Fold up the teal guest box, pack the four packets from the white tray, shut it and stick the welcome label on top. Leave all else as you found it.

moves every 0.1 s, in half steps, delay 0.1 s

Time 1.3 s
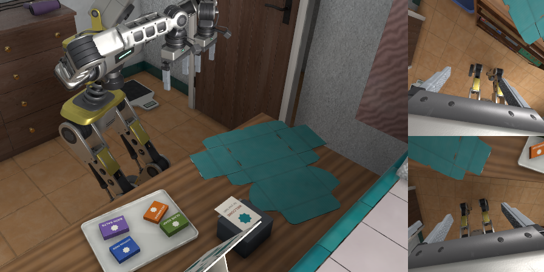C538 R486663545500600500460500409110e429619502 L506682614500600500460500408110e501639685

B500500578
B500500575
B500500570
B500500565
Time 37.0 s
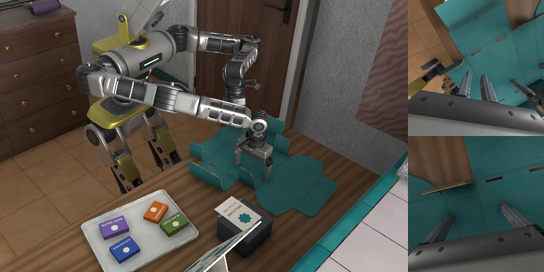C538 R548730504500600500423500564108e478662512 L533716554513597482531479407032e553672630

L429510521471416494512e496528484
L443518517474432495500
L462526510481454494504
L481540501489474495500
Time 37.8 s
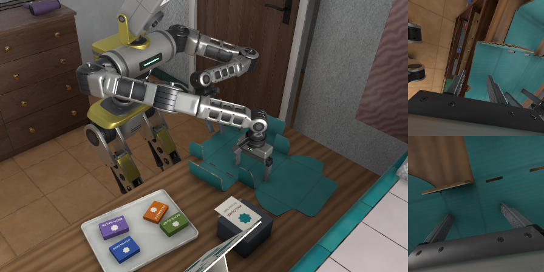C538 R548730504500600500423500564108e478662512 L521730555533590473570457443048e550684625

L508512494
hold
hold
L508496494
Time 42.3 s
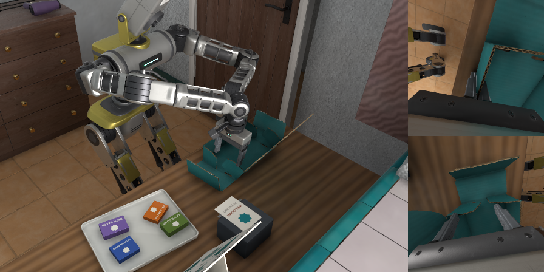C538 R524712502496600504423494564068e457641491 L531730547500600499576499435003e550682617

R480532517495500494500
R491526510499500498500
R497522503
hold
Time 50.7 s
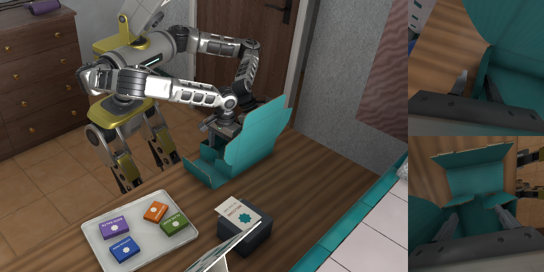C538 R522714510500600500427500568083e455637491 L563726541543583464430505428034e552677632

L500506500502504501500
hold
L506506502505496497503
hold
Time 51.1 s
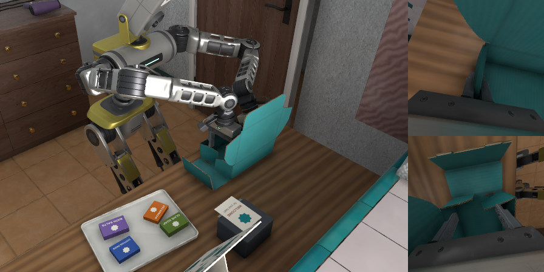C538 R522714510500600500427500568083e455637491 L562726541540583462428503431014e552677633

L506504502506496495500
L506506502
L506510502502498499497
L504514501502498499508
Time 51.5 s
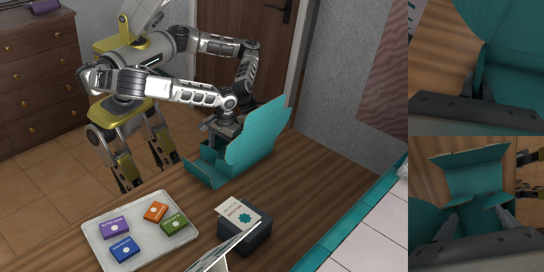C538 R521714510500600500427500568083e455637491 L562727541541583463429505430014e552677632

L504520501
L504526501
L504530501
L504534501
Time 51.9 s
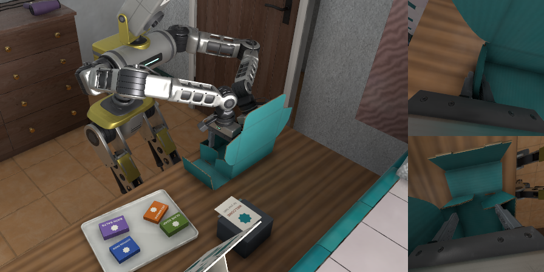C538 R521714510501600500427500568083e455637491 L562727541542583464429505430014e552677632

L504536501500498500510
L504534499500500500504
hold
hold
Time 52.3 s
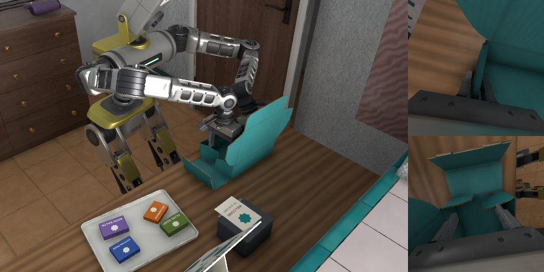C538 R521714510501600500427500568083e455637491 L562728541540584464429505430018e552677631

R498510499499500502500
R492496500499508502500 L506532500
R484480499498514499500 L506536500
R485466496498508499500 L506538500
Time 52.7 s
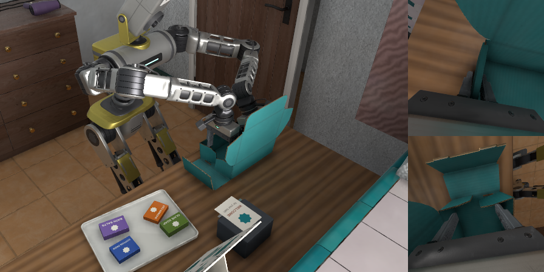C538 R519712510500600500431500572084e453635491 L562728541540584464429505430018e552677631

R486468490500494500497 L506540500
R481480478502468501500
R471492464500446500478e464498475
R461500455499428502500e453506468
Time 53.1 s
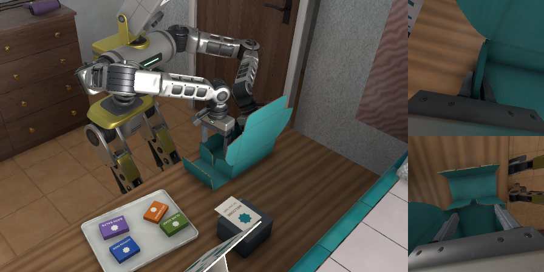C538 R513706506501600500417501556059e446633487 L562728541540585465428505430018e552677631

R454502449499414502470e444512463
R451504446502408499500e435518460
R451504446502408494470
R451510448503408488500
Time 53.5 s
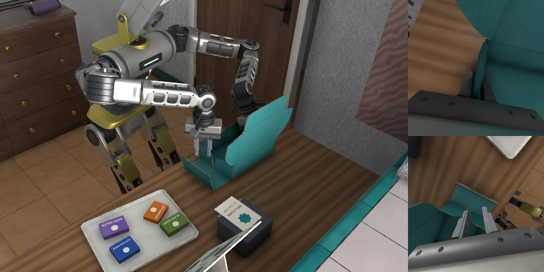C538 R502706495503600501400503493000e432637478 L562728541540585465428505430018e552677631

R452514451506410485500
R460520457506424485500
R472526469506440487500
R487542482505460491500e474526490
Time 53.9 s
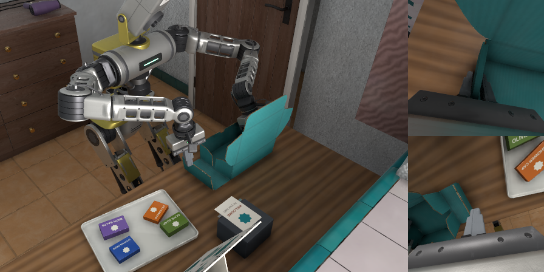C538 R493710487512599509421515441000e416646472 L562728541540585465428505430018e552677631

R500558494503478497500e497520495
R512572508
R522578517500498500500 L506540500
R526566518 L506542500
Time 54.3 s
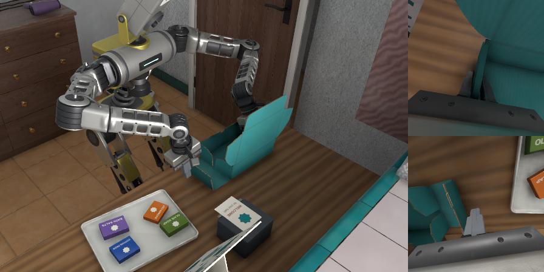C538 R494724488513598512428517433000e419651471 L562728541540585465428505430018e552677631

R524548517 L506544500
R516526511
R508510502
L506544500
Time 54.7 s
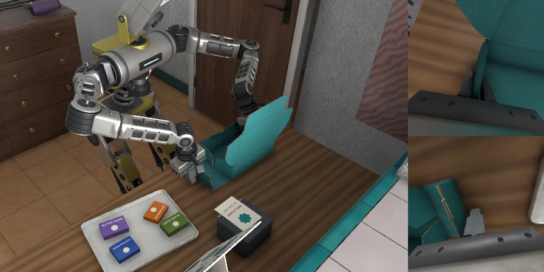C538 R497730490513598511427517433000e423653471 L562728541540585465428505430018e552677631

L507544498497498495500
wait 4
R505504497
R507506496
hold
hold
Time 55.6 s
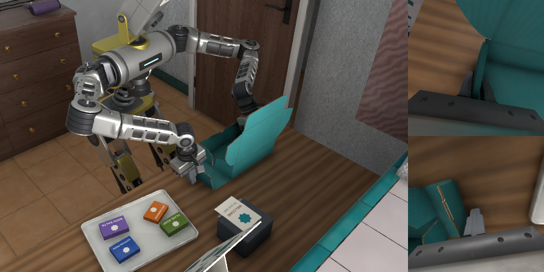C538 R497730490513598511427517433000e424654471 L562728541540585465428505430018e552677631

R510502503 L504532501499496496500
R519504508500498500500 L504522501499494496495
R520504510 L504520501
R518502509502498499500
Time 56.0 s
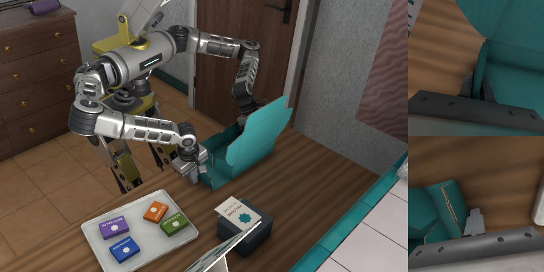C538 R500730491513599511428517433000e426654472 L562728541539585465429504430015e552677631

R514498508506498495500 L504520501
R511490505512500487500
R512480510521500477500
R516472515530500469500e451518490
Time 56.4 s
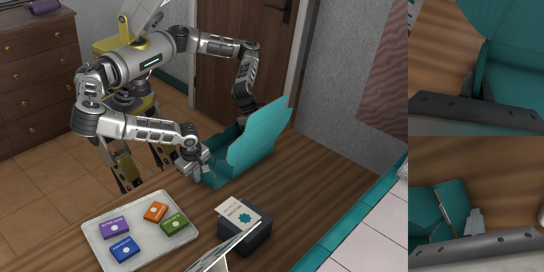C538 R501729492518597517430525434000e422656471 L562728541540585465429504429015e552677631

R522468523533498466500 L502520499498498493497
R529466529535500464500 L502520499
R536464535536500463500
R539464538533500464513
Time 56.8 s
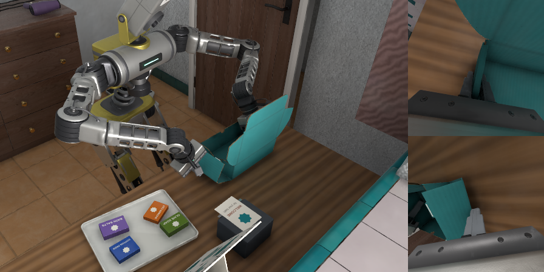C538 R504721495541583538440556443000e411661469 L562728541540585465430504429015e552677632

R536472535527500470500
R529480529523500479540
R516486515514500487500
hold
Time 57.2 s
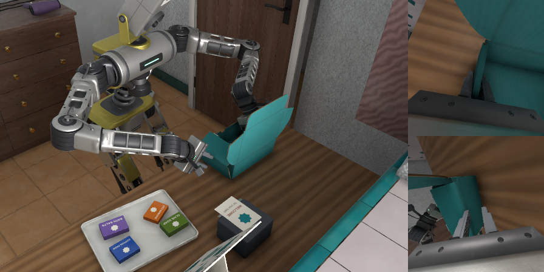C538 R511715502555565552453576455045e410666469 L562728541540584465430504429015e552677631

hold
R504500501
R515492513
R528486527498500501506
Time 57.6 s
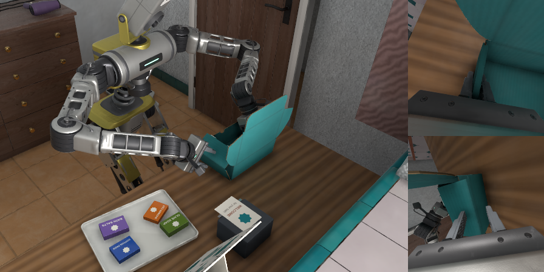C538 R512714502556564553453577456045e411666469 L562728541541584465430505429014e552677631

R536490533491500508500e549470502 Le498512499
R538500534485500516500
R531508523472500523500
R519516512463502529500
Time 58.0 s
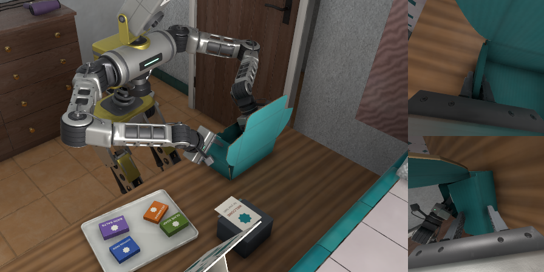C538 R519712509550573547448569450051e423658471 L562728541541584465430505429014e552677631

R514518502456504529500
R513518498453504526503e574432538
R514522494452506521500e574434546
R513524491449508517500e567446549
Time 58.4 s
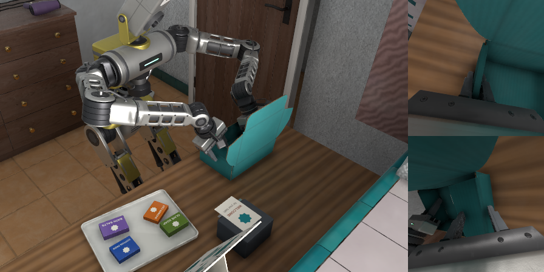C538 R521715510534592518435537433054e439643479 L562728541541584465430505429014e552677631

R512524487450508508500e564456552
R511526482449510502500
R509528476450510494500e549478546
R505530470453510489483e538504528
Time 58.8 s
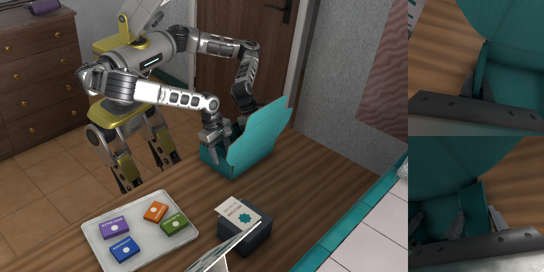C538 R523720507529594480429506430055e452635490 L562728541541584465430505429014e552677631

R495530467464508489500e524516511
R490528470475506493500e513520500
R493518481488504497500e506518495
R495512488496504501500
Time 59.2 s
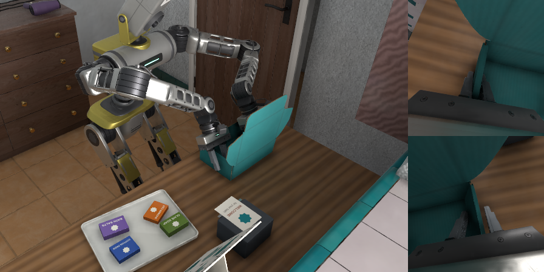C538 R522725502534584457426495433038e455639490 L562728541541584465430505429014e552677631

hold
hold
hold
hold
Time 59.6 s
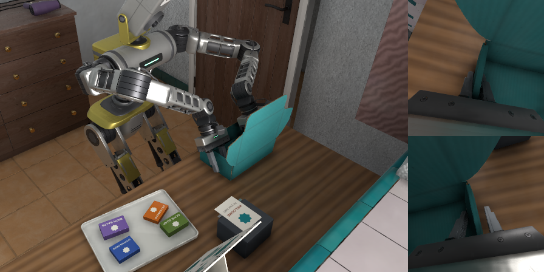C538 R522725501534583456425495434038e455639490 L562728541541584465430505429014e552677631

hold
hold
hold
hold
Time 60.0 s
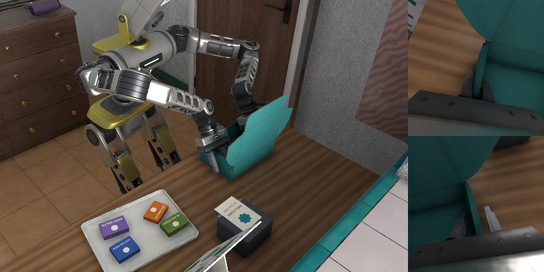C538 R522725501533583456425495434038e455639490 L562728541541584465430505429014e552677631

hold
R501510496499498502500
R501514496499498502462
hold
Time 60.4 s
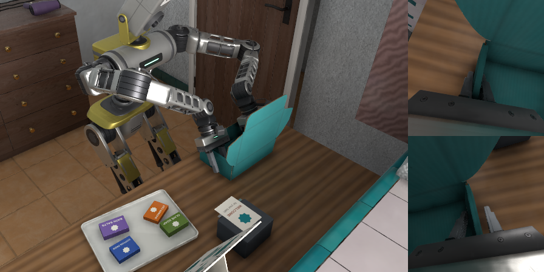C538 R522726501534583456426495433038e456640490 L562728541541584465430505429014e552677631

R501508498501500502500
R501506496
hold
R501506496496504505503
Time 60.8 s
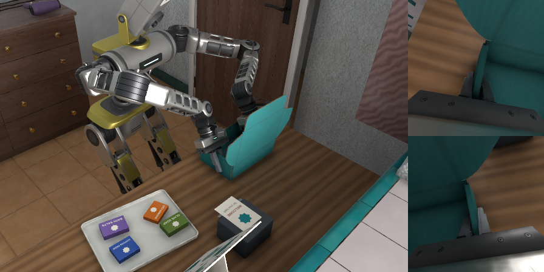C538 R522727501536584458427497432009e454640489 L562728541541584465430505429014e552677631

hold
R501510496
R501512496e507516498
R501518496e504524493
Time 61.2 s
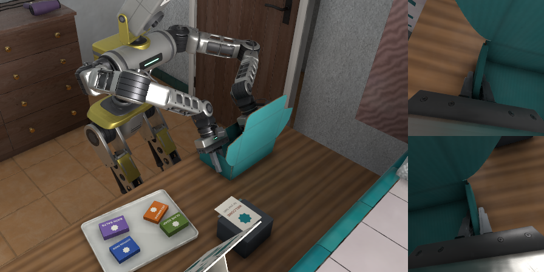C538 R522727501534584457426495432014e455641489 L562728541541584465430505429014e552677631

R501522496e504526493
R501526496e509524498
R501532496
R501534496
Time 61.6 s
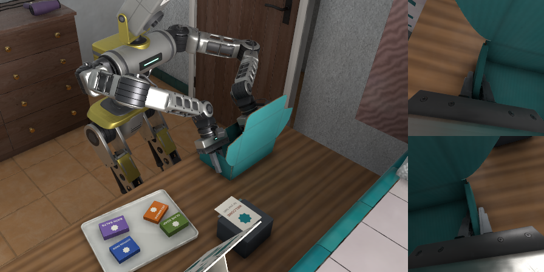C538 R522727501534584457426495433014e455643488 L562728541541584465430505429014e552677631

R501534496498500501503
R501534496
hold
R503534497 L503526503
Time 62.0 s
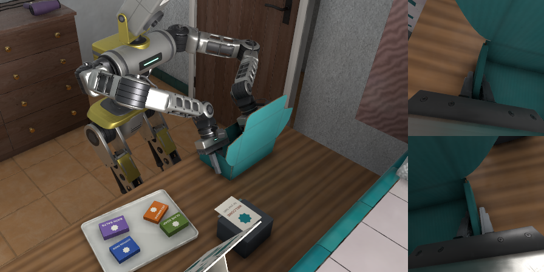C538 R522728501533584458426495433018e455644488 L562728541541584465430505429014e552677631

R504536495 L503530503499496496504
R504540495 L503534503
R502542494 L501538502
R504544495 L501542502
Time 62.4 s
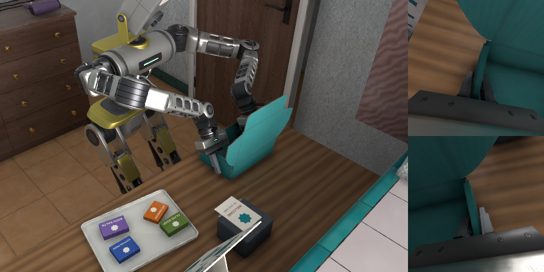C538 R522728501533585458426495432018e455644488 L562728541542584465431505428018e552678631

R504546495 L501544502
R504546495 L501544502
hold
hold
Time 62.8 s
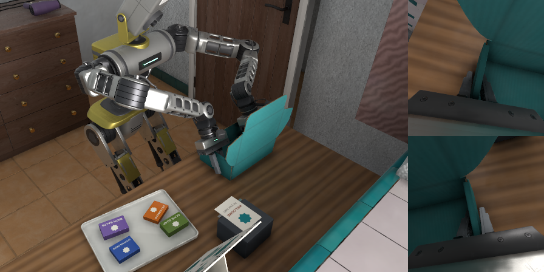C538 R522729501533585459427496432018e455644488 L562728541541584466431505428018e552678631

R504520495495500496500 L502544501499498496508
R502494494499498496506 L502538501
R494460500514498508500 L502516501494500498500
R489428509533498524500 L501488502493504502500
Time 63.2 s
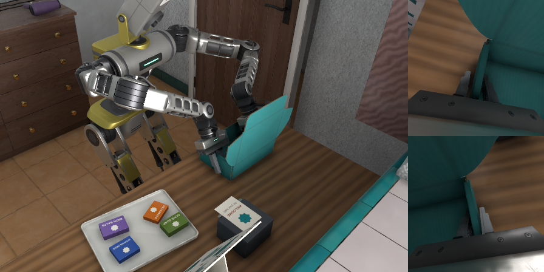C538 R521727502532587463427497431024e451642486 L562729541540585466430504428026e552677631

R484414518543500538500 L498458508506504514500
R477420521546498543503 L490432512521502527500
R472440511535496531500 L485426514534500539500
R465464492520496516508 L485432516540498543500
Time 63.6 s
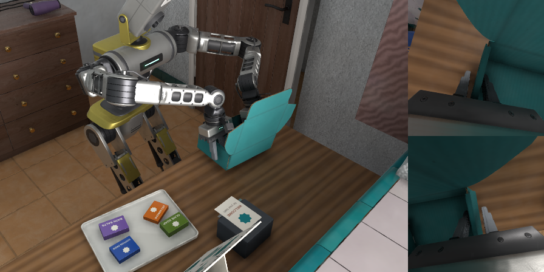C538 R517710505507599492428500430027e447639484 L560718543525594475428500430027e553670627

R445480465503496503500 L491436522535490537500
R426490445492494491526 L503444532525478528500
R408498423486490490500 L529458552516458515500
R396506407485486494517e372508461 L552466571507440506494
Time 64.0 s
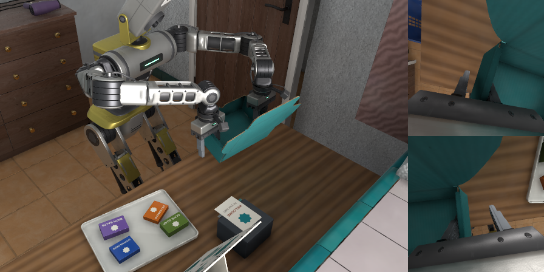C538 R507704500510599496432504427072e433638478 L555705546500600497434498425037e552663618

R503502503500498500500 L502500501499500502500
hold
hold
hold
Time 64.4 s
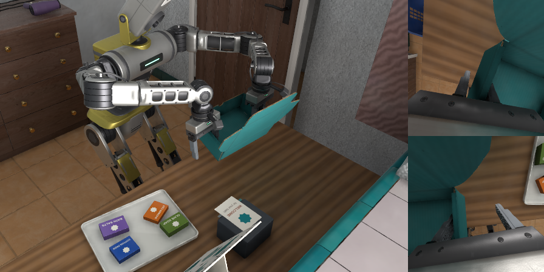C538 R507704499511599496432504427086e434638478 L554704546501600499434499425028e552663618

R500502500500500500485
hold
hold
hold
